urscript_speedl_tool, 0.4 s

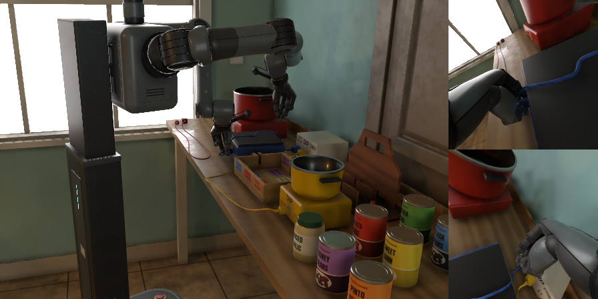R 221 409 1717, -12 98 -13, 67 18 72, 2, tips 16 33 120, 24 51 125, 6 50 124, -13 42 58. L 18 535 1642, 19 98 6, 36 -1 -93, 11, tips 11 -33 122, 25 -61 126, 6 -60 125, -14 -43 56. Base. Camera 574, 0 31 95, 100 -1 0

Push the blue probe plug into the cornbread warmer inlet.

speedl(in_tool([0.000, 0.000, 0.000, 0.00, 0.00, 0.00]), a=5) # right
rq_move(255) # right
set_thumb([0.012, 0.077, -0.046]) # right
set_index([-0.003, -0.044, -0.024]) # right
set_middle([0.000, -0.038, -0.026]) # right
set_ring([0.000, 0.001, -0.006]) # right
speedl(in_tool([0.007, -0.002, 0.000, -0.03, 0.04, 0.11]), a=5) # left
rq_move(255) # left
set_thumb([0.000, 0.000, 0.000]) # left
set_index([0.000, 0.000, 0.000]) # left
set_middle([0.000, 0.000, 0.000]) # left
set_ring([0.000, 0.000, 0.000]) # left
set_base([0.001, 0.000, -0.002])
